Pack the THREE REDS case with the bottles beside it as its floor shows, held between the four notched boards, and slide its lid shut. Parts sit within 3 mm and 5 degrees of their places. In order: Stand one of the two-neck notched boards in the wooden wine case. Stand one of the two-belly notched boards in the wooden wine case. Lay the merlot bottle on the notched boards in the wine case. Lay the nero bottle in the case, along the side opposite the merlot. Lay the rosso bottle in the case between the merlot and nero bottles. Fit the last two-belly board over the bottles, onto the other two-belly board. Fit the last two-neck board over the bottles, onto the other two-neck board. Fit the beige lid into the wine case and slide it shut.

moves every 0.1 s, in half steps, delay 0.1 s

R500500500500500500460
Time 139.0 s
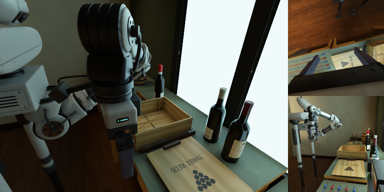C526 R488558308500600499462501593110e493533392

R499504513500498500460
R496510529500492500460
R493520554500478500460
R490528577500462500460
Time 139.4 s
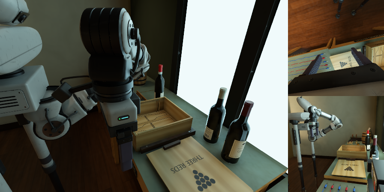C526 R487560312500600499458501591087e492534395

R488530591500446500460
R489530594500436500468
R488528591500432500500
R487526586502430501500
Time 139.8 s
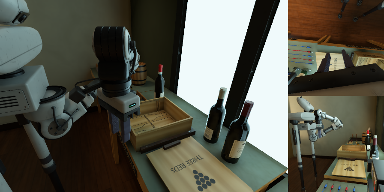C526 R485566330501600499427501568034e481537413

R488524585502430501500
R489524583500430500500
R489524583500432500500
R489524583500432500500
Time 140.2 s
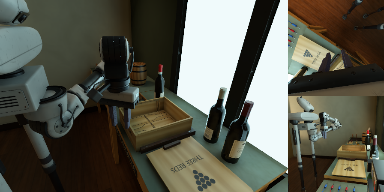C526 R483571348501600499403501524034e462540430

R489524583500430500500
R489522583500430500500
R488522585500432500500
R488524585503432499500e382506519
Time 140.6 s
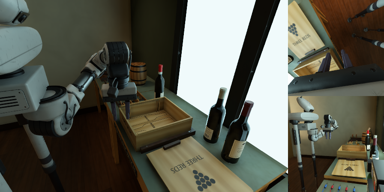C526 R480576365501600499403501474034e440544440

R488524585503430499500e365482503
R487522586500430500500e367482493
R487524588498432499500
R488526589498432499500
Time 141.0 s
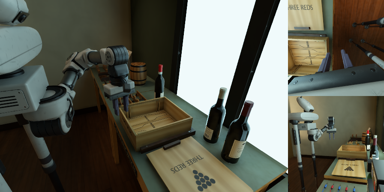C526 R478581383502600500428501431034e414543441

R490526590501432498500
R488524589501430498500
R488526591501430498500
R489528592500432500500
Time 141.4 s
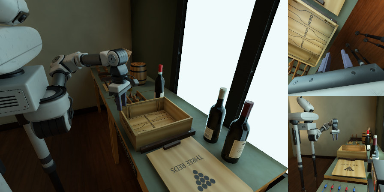C526 R475586402503600500469501405034e395546439

R489530594500432500500
R489530594500432500500
R487530593500430500500
R489530592500430500500
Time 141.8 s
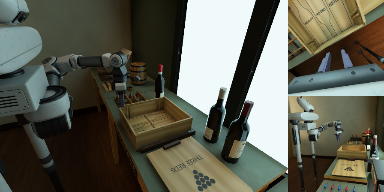C526 R473593422502600500518500402034e384547435

R489532594501432498500
R489534594501432498500
R489536592500432500500e492522503
R492536591498430499500
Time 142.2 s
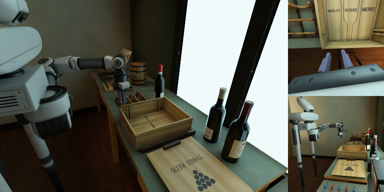C526 R470600441503600501563499423034e379548433

R493538589498430499500
R491538588500432500500
R491540584499432502500
R492542582499432502500
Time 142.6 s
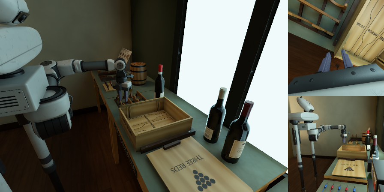C526 R468607457503600500590498457034e379552434

R494544581502432501500
R493544578502432501500
R494546572499434502500
R495546564499440502500
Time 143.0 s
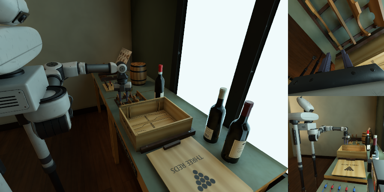C526 R466617476501600500599499511034e383554437

R498540548502452501500
R498532530502468501500
R498520514502482501500
R499508506
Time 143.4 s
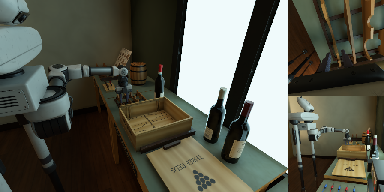C526 R465625485500600500591500540034e387557439

hold
R500500500
hold
R500512500
R499528502
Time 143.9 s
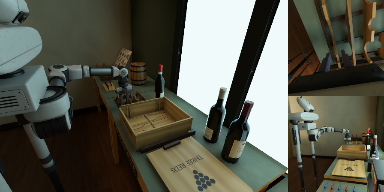C526 R465625485500600501591499542034e387558439

R499538502e498528504
R498536504
R497524501
R499510502
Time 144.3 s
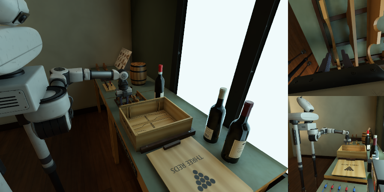C526 R465632486500600501591499542034e387562440

hold
hold
R500500500500502500466
hold
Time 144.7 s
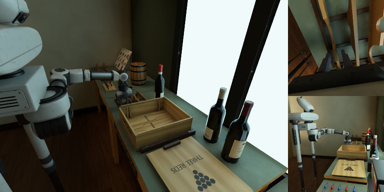C526 R465633486500600501591499542034e387563440

hold
hold
hold
hold
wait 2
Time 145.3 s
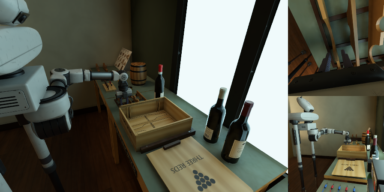C526 R465633486500600501591499541027e387563440

hold
hold
hold
R500490500
R500470500
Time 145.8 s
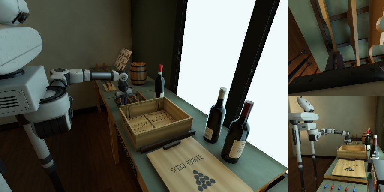C526 R465633486500600501591499541007e387563440

R502446501
R507426503500500500500
R522412505
R537402506
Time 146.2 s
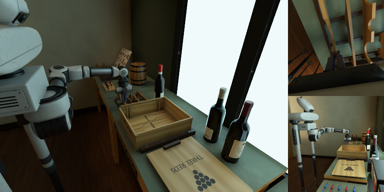C526 R465623486500600501591499541007e388558439

R555406499
R573418489
R587436473
R592452456
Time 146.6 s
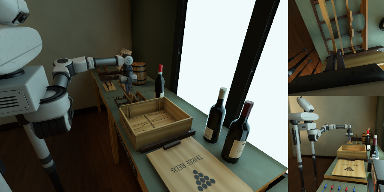C526 R476604486500600501591499541007e398549441

R593468443
R593482434
R590494431
R589498428
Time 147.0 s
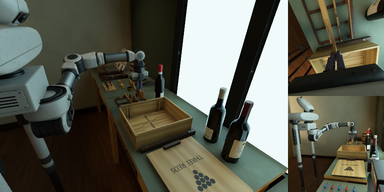C526 R493597477500600501591499541007e411544442

R590502427
R589506424
R588510426
R587512428
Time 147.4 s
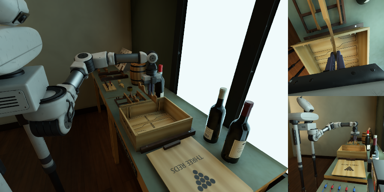C526 R514597460500600501591499541007e425543442

R587512428
R589514428e583514487
R587514434
R579516441
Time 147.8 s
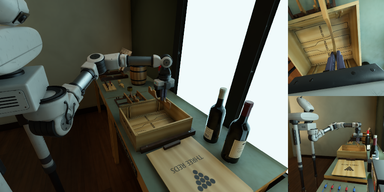C526 R533600445500600501591499541007e442544439

R561516457
R541518472
R521514488
hold
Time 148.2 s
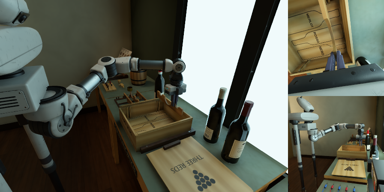C526 R546603435500600501591499541007e455547436

hold
R500500500
hold
R500504500
R499514502
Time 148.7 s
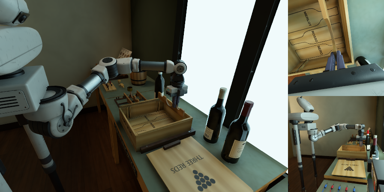C526 R547604435501600501591499541007e456547436

R499526502
R501534503
R500538500
R501542498
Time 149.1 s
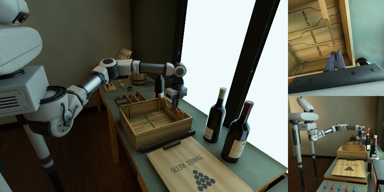C526 R547609435501600501591499541007e456549436

R500550500
R500562500
R500570500
R500568500
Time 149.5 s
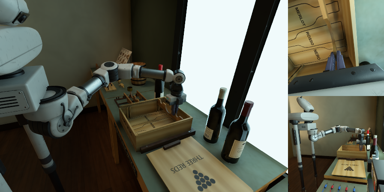C526 R547618435501600501591499541007e456554437

R501558498
R500542500
R500528500
hold
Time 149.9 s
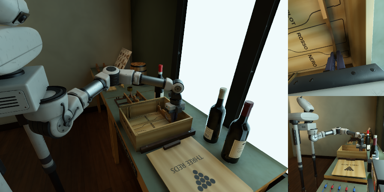C526 R547631435501600501591499541007e457560438

R500504500
hold
hold
R500502500500500500527
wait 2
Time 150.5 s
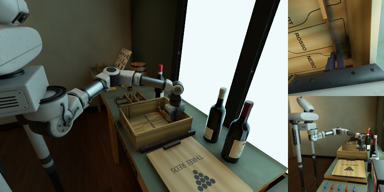C526 R547633435501600501591499541007e457561438

hold
hold
hold
R500496500
R500480500
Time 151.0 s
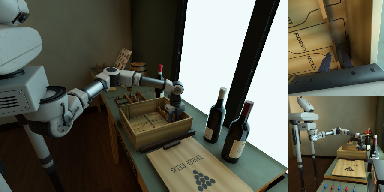C526 R547633435501600501591499541034e457561438

R500460500
R500434500
R498418504500502500500
R491410511500512500500
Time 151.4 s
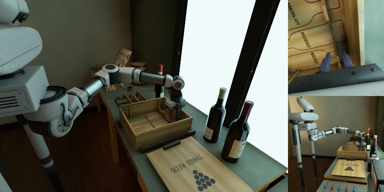C526 R547623435501600501591499541034e457557438

R480416524499526502500
R468438542499546502500
R458464558497562501500
R452482564497568501500
